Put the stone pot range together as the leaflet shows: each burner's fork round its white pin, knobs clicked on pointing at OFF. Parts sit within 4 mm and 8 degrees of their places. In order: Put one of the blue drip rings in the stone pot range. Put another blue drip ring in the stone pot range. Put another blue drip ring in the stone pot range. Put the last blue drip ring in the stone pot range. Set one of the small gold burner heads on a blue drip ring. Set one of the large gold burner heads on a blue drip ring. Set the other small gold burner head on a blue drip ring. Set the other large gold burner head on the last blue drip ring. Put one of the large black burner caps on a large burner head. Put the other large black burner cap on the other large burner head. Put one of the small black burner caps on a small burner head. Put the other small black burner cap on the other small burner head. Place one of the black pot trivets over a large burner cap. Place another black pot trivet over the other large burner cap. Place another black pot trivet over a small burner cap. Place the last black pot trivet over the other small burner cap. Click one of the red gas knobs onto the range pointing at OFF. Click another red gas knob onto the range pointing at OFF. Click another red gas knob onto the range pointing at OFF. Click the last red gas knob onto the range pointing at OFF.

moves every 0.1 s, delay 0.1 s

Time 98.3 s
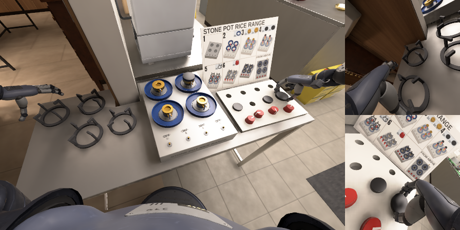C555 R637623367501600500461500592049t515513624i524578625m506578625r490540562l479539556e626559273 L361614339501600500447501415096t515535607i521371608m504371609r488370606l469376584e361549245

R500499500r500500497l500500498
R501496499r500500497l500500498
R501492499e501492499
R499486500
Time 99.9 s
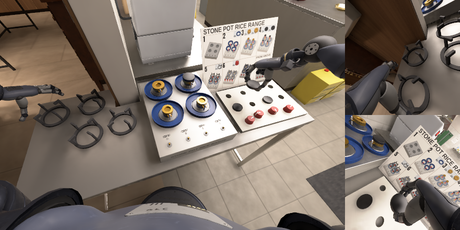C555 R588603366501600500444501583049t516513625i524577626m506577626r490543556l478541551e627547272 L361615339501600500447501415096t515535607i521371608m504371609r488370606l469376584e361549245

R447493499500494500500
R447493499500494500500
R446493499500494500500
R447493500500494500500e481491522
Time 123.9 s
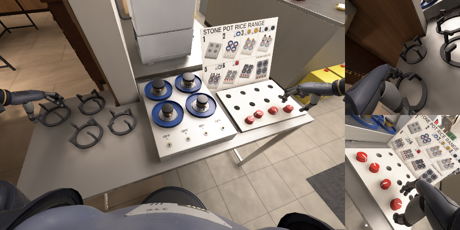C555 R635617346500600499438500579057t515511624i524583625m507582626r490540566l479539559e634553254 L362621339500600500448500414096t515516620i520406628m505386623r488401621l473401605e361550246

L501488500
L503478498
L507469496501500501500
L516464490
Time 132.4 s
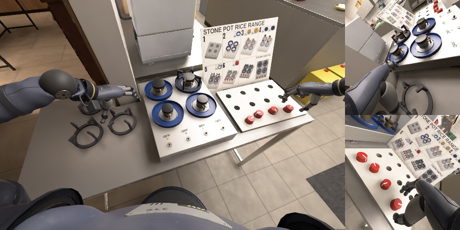C555 R635617346500600499438500579057t515511624i524583625m507582626r490540566l479539559e634553255 L446608330500600500436500423096t515533610i521374611m504373612r488373608l470378587e365559265

L496514499500501500500
hold
hold
hold
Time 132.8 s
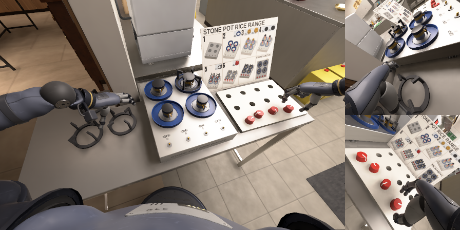C555 R635617346500600499438500579057t515511624i524583625m507582626r490540566l479539559e634553254 L443615329500600500435500424096t515533610i521374611m504373612r488373608l470378587e364558262

L501507501t500492506i500509507m500510507r500508507l501508508
L501514501t500487508i500512509m500513509r500512509l501511510
L501514500i500513509m500513509r500513509l501511510
L500511500t500493504i500513508m500513507r500514508l501511508
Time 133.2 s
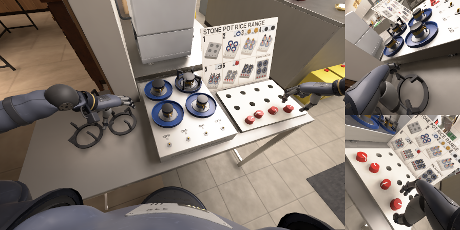C555 R635617346500600499438500579057t515511624i524583625m507582626r490540566l479539559e634553254 L443618329500600500435500424096t515524616i521383618m504383619r488382615l471387596e364559262

L500507500t500500501i500504502m500499499r500506503l500504503
L500504500500500500500t500501499i500501499m500498498r500502501
Lm500499498l500499499
Lt500494502i500506502m500508504r500504502l500504503
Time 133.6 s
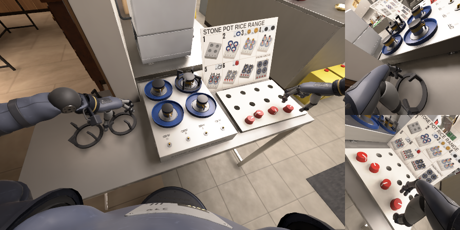C555 R635617346500600499438500579057t515511624i524583625m507582626r490540566l479539559e634553254 L443621329500600500435500424096t515525616i521391622m504385620r488390620l472392600e364560263

Lt500490504i500507503m500508504r500506502l500505504
Lt500490504m500507503
Lt500492503i500505502m500508502
Lt499492503i500506503m500513504r500504500l501503502
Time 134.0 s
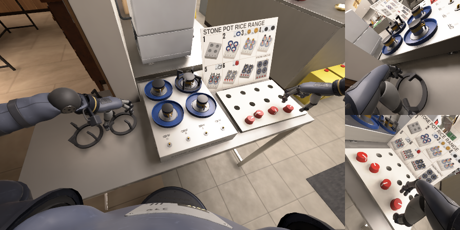C555 R635617346500600499438500579057t515511624i524583625m507582626r490540566l479539559e634553255 L443621329500600500435500424096t516518619i521397625m504387623r488395622l472397603e364560263

L501498500t498491503i500507503m501514504r500505500
L501496501t498490503m501516504
L500494501t497491502i500504501m501518503
L500489501m501517503
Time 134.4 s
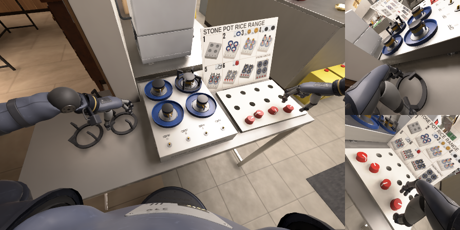C555 R635617346500600499438500579057t515511624i524583625m507582626r490540566l479539559e634553254 L443620329500600500435500424096t517514621i521405627m503384623r488400621l473401605e364560263

L502476500500499501500m501516503
L504464500501498501500
L511454503502498501500e504495512
L520450507501498501500e507499525
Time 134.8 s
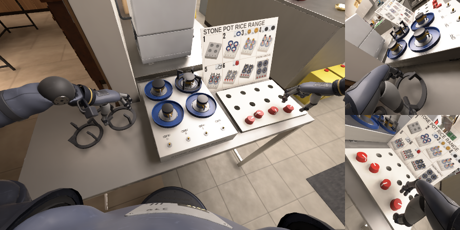C555 R635617346500600499438500579057t515511624i524583625m507582626r490540566l479539559e634553254 L444609329499600500437500423096t517514621i521406627m503384623r488400622l473401605e364559263

L532457512501497502500e518506545
L542468516501497502500t496494501m502518503
L546476522502497502500
L546479527502497502500
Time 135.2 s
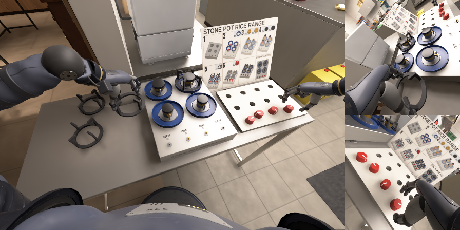C555 R635617346500600499438500579057t515511624i524583625m507582626r490540566l479539559e634553254 L459592335497600502440500420096t516514621i521406627m504384623r488400622l473401605e371561280

L542480532502497502500
L538481537502497502500
L532485541502497502500
L526492541503497502500e536494527
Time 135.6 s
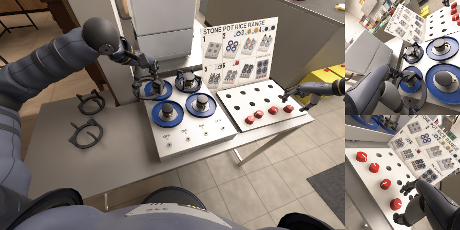C555 R635617346500600499438501579057t515511624i524583625m507582626r490540566l479539559e634553254 L476585350493600504444499417096t516514621i521406627m505384623r488400622l473401605e390562303

L519507533503497502500e525498517
L512521522502497501500
L505526510502498501500
L501523502
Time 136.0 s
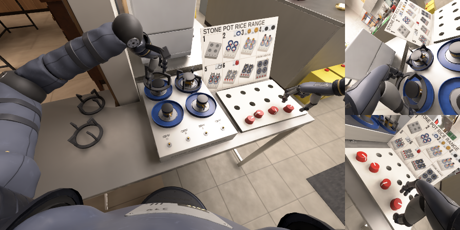C555 R635617346500600499438500579057t515511624i524583625m507582626r490540566l479539559e634553254 L484589363490599505447499415096t516514621i521406627m505384623r488400622l473401605e402561311

L499513499t496495500
L499504499
Lm500519503
Lt498495501m500521503
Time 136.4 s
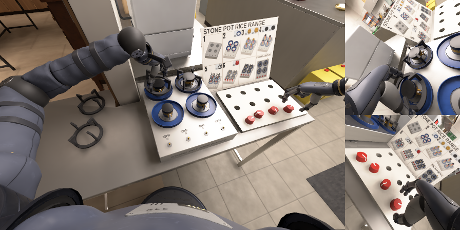C555 R635617346500600499438500579057t515511624i524583625m507582626r490540566l479539559e634553254 L484595363490599506448500415096t515514621i521406627m505384623r488400622l473401605e402565311

hold
L499500498
L498503497501500499500m501518503
L498505497
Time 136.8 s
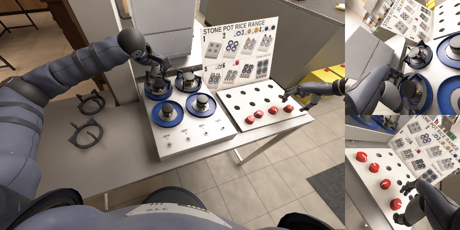C555 R635617346500600499438500579057t515511624i524583625m507582626r490540566l479539559e634553254 L484595363490599507447501415096t516515620i521406627m504386624r488400622l473401605e402565311

L499506498
L503503498
L505500497
L503501498499500498500
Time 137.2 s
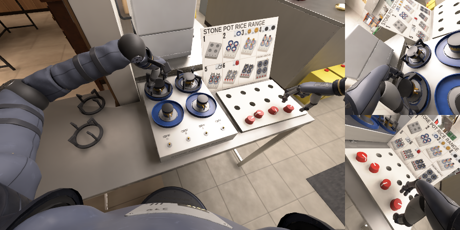C555 R635617346500600499438501579057t515511624i524583625m507582626r490540566l479539559e634553254 L484598362491599507448501415096t516515620i521406627m504386624r488400622l473401605e401567310

L499504500497500495500
L495506503495500493500
L494506505495500492500
L495505504497500494500
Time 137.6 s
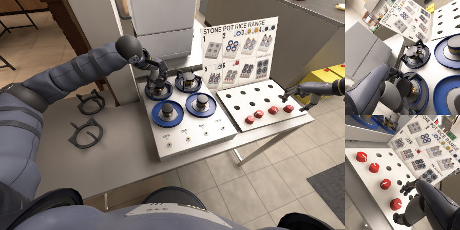C555 R635617346500600499438500579057t515511624i524583625m507582626r490540566l479539559e634553254 L484600363498600502448501415096t516515620i521406627m504386624r488400622l473401605e400568308

L497504501
L499502500
L499501500
Lt499494501m500519503
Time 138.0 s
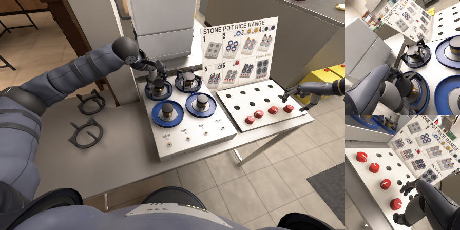C555 R635617346500600499438500579057t515511624i524583625m507582626r490540566l479539559e634553254 L483602363502600500448502415096t516515620i521406627m505386624r488400622l473401605e398570307

hold
L499502500t499495501m500514503
L499501500t499499500m500505501l500499500
Lt499501500i500499500m500499500r500499500
Lt499503499i500498500m500498499r500497500l500498499
L500500500t497503499i500496499m500497498r500496500l500497499
Lt503504498i500495498m500496497r500495500l500497498
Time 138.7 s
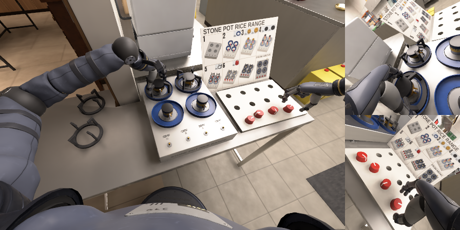C555 R635617346500600499438500579057t515511624i524583625m507582626r490540566l479539559e634553254 L483602364502600500448501415096t516518620i521405627m505383623r488399622l473400605e398570307

L500498499t501510494i500476488m500492491r500485493l500488492
L500489499t502514490i500475486m500490489r500482490l498479483
L500479499t499509494i500481489m500493492r500485491
L500474497t498505496i500490493r500490494
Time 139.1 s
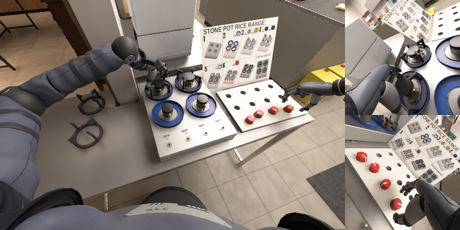C555 R635617346500600499438500579057t515511624i524583625m507582626r490540566l479539559e634553254 L482600363502600500448501415096t517527615i521385618m505376615r488385616l472389597e398569307

L498475493m499500499r500493495l499496496
L493483485m499501500l499497497
L488494474e484495489
L481503466i500499499e474498480
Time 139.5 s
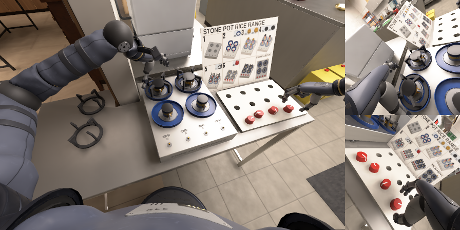C555 R635617346500600499438500579057t515511624i524583625m507582626r490540566l479539559e634553254 L481590360502600501448502415096t515532611i521375611m504373611r488374609l471379589e396565307

L474508461499500500500e469500473
L467510461e465498466
L463510463499500501500
L460511467
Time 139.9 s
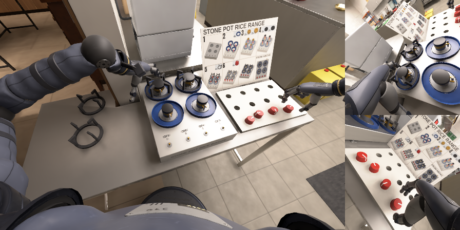C555 R635617346500600499438500579057t515511624i524583625m507582626r490540566l479539559e634553254 L471593344502600500448501415096t515532611i521374611m504373611r488373608l470378587e383565296

L458511470
L456511473
L455510475
L453511477
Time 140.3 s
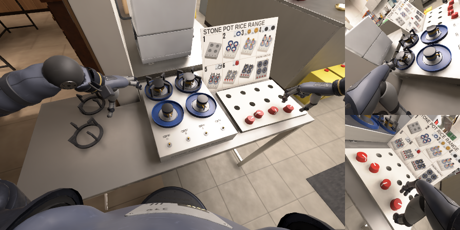C555 R635617346500600499438500579057t515511624i524583625m507582626r490540566l479539559e634553254 L453598331501600500448501415096t515532611i521374610m504373611r488373608l470378587e368560273

L452511479
L452510481500500501500
L452510483
L452510484e503473451
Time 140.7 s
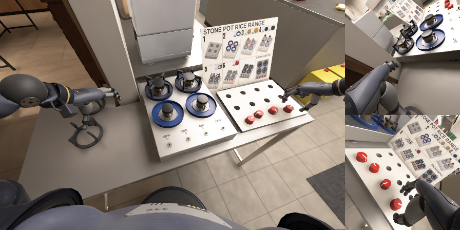C555 R635617346500600499438500579057t515511624i524583625m507582626r490540566l479539559e634553254 L432602322501600500448501415096t515532611i521374610m504373611r488373608l470378587e361547246

L454511486
L462514489
L472518492499500501500
L485520496
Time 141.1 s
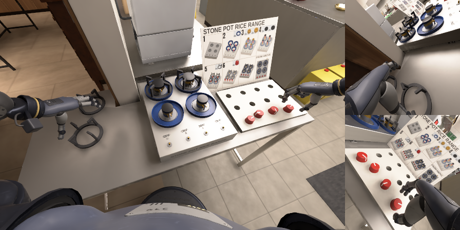C555 R635616346500600499438500579057t515511624i524583625m507582626r490540566l479539559e634553255 L413607316501600500448501415096t515532611i521374610m504373611r488373608l470378587e363537229

L494519498
L499512499
hold
L500500500
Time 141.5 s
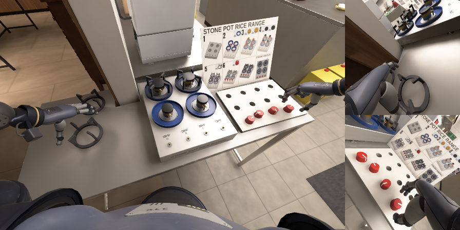C555 R635617346500600499438500579057t515511624i524583625m507582626r490540566l479539559e634553254 L409615314500600500448500415096t515532611i521374610m504373611r488373608l470378587e363536228

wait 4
L500500501
hold
L500500500
hold
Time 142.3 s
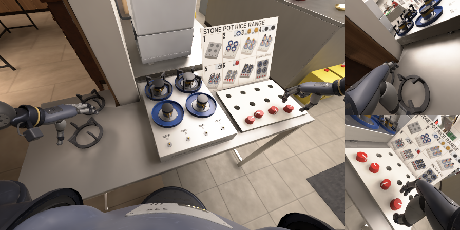C555 R635617346500600499438500579057t515511624i524583625m507582626r490540566l479539559e634553254 L409615314500600500448500415096t515532611i521374610m504373611r488373608l470378587e363536229

hold
L501507499t500493505i500508506m500508506r500509507l502508508
L501513499t500487508i500512509m500512509r500512509l502511510
L501514500i500512509m500512509r500512509l501511510
L500512500i500512508m500512508r500512508l500511508
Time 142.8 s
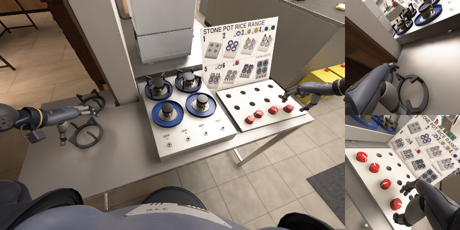C555 R635617346500600499438500579057t515511624i524583625m507582626r490540566l479539559e634553254 L409617314500600500448500415096t515527615i521381616m504380617r488380614l472385594e362537230

Lt500501501i500510506r500507504l500504503
L500503500501500499500t500503498i500500499m500499498r500503501
Lt500500499i500498498
Lt500496501i500501499m501503500r500501500l500501501
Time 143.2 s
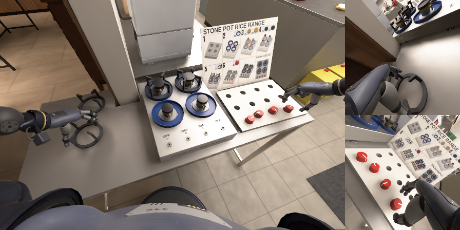C555 R635617346500600499438500579057t515511624i524583625m507582626r490540566l479539559e634553254 L409620314500600500448500415096t515526616i521392623m504387623r488391620l472393600e362537231

Lt500489505i500506502m500507504r500506502l500505503
Lt500489504
Lt500490504i500503501m500508503r500505501l500504503
Lt500492503i500502501m500511503r500504500l500502502
